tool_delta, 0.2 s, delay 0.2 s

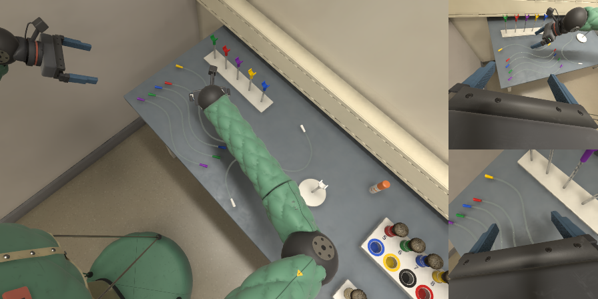R -54 913 558, -10 79 60, 98 0 17, 110. L -389 691 520, 74 63 24, 30 1 -95, 110. Camera 1006, 0 94 34, 100 0 0

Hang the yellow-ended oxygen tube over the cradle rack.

R494499514500500500460 L500500500500500500500
